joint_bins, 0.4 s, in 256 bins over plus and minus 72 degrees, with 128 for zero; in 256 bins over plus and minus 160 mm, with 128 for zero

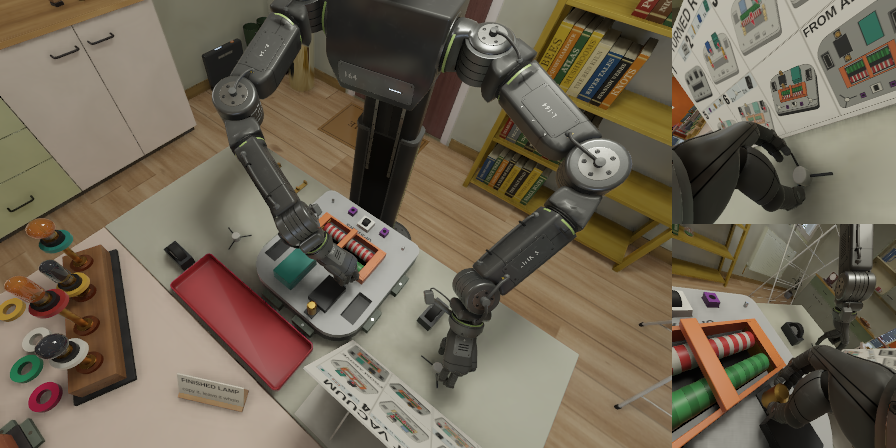R joints 71 6 -99 66 106 -45 -51, 487 116 82, 0 0 -100, -15 99 0, 19, tips 13 23 104, 20 54 106, 6 55 106, -8 34 55, -18 33 50. L joints 74 61 -111 85 37 -37 80, 554 401 44, 0 0 -100, -95 -32 0, 40, tips 13 -13 104, 20 -65 105, 5 -66 105, -8 -34 55, -18 -32 50. Torso joints 812. Base. Camera 833 251 813, -52 -24 -82, -47 88 4

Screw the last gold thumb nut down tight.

133 130 120 137 118 141 155 2 129 142 123 127 121 125 127 122 125 128 128 127 128 128 128 128 128 128 128 128 128 128 127 128 128 128 128 128 128 128 128 128 128 128 128 128 128 128 129 128 128 128
